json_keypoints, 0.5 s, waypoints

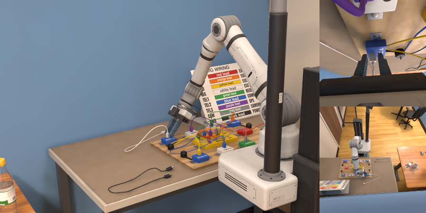R 568 181 875, -5 62 -78, -100 -9 0, 24. Base. Camera -1082 1056 1576, 85 -43 -29, -46 -89 -3
{"arm": {"points": [574.6, 106.5, 969.4, 589.9, 182.4, 875.2, 546.3, 178.7, 875.2]}, "base": [0.0, 0.0, 0.000]}

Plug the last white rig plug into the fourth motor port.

{"arm": {"points": [590.8, 142.0, 1091.7, 608.6, 170.9, 974.6, 565.2, 165.4, 974.8]}, "base": [0.1, 0.0, 0.000]}
